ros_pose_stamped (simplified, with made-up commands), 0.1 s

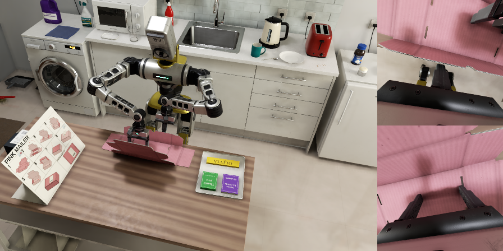R 439 -40 17, 27 1 -96, 2 -100 0, 89. L 297 68 48, 24 -5 -97, 3 -100 5, 0. Base. Camera 1682 557 1373, -73 -18 -65, -26 96 3
right_pose: {position: {x: 0.4387, y: -0.0405, z: 0.0168}, orientation: {x: -0.991, y: -0.012, z: -0.134, w: 0.002}}
right_gripper: {position: 0.0894}
left_pose: {position: {x: 0.2966, y: 0.0682, z: 0.0476}, orientation: {x: 0.992, y: 0.019, z: 0.121, w: 0.025}}
left_gripper: {position: 0.0000}
base: {forward: 0.0000, left: 0.0000, turn_left: 0.000}

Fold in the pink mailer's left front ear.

right_pose: {position: {x: 0.4374, y: -0.0413, z: 0.0049}, orientation: {x: -0.991, y: -0.016, z: -0.131, w: 0.002}}
right_gripper: {position: 0.0895}
left_pose: {position: {x: 0.2982, y: 0.0755, z: 0.0456}, orientation: {x: 0.993, y: 0.016, z: 0.114, w: 0.033}}
left_gripper: {position: 0.0008}
